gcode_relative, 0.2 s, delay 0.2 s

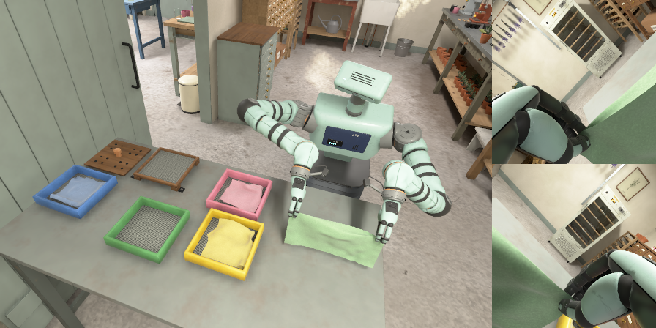R 663 -127 167, 30 0 -95, 95 0 30, 0, tips 13 35 103, 17 46 104, 3 47 103. L 664 130 168, 31 0 -95, -95 0 -31, 0, tips 14 -34 103, 18 -46 104, 4 -47 104. Base. Camera 1296 -103 858, -74 -23 -63, -33 94 4

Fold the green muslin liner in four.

T1 G91 G1 X-0.1 Y-0.4 Z-0.4
T2 G91 G1 X0.0 Y0.0 Z0.0 A0.0 B0.0 C0.0 S0.0
